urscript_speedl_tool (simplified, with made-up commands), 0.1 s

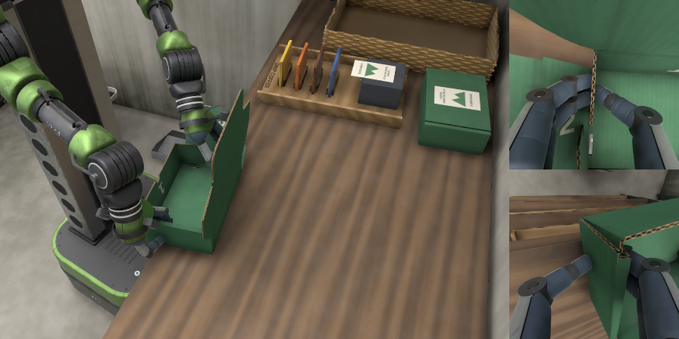R -203 833 565, 25 91 34, 19 -39 90, 6, tips 0 -10 141, 12 13 146, -12 14 146. L -75 814 771, 48 87 -13, -27 0 -96, 0, tips 0 5 143, 12 -9 147, -12 -8 146. Base. Camera 1687, 0 74 67, 100 0 0

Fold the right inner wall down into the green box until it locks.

right: speedl(in_tool([-0.002, -0.004, 0.021, 0.44, 0.00, -0.09]), a=5)
right: rq_move(255)
right: set_thumb([0.000, 0.000, 0.000])
right: set_index([0.000, 0.000, 0.000])
right: set_middle([0.000, 0.000, 0.000])
left: speedl(in_tool([0.000, 0.000, 0.000, 0.00, 0.00, 0.00]), a=5)
left: rq_move(255)
left: set_thumb([0.000, 0.000, 0.000])
left: set_index([0.000, 0.000, 0.000])
left: set_middle([0.000, 0.000, 0.000])
set_base([0.000, 0.000, 0.00])
